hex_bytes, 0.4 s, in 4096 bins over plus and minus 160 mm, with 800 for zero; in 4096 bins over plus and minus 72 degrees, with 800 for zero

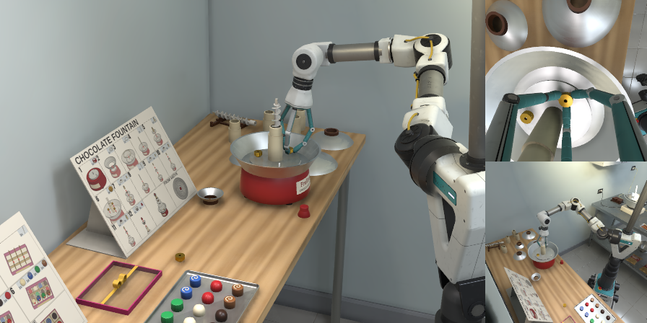R 145 951 2173, -16 99 -1, 63 9 -77, 20, tips 0 -16 198, 14 8 198, -14 9 198. Base. Camera 1078, 0 42 91, 100 0 0

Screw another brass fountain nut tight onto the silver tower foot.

7FF7F17F873A76231DDEC8007C480C83B82480F7C98258118007FB801
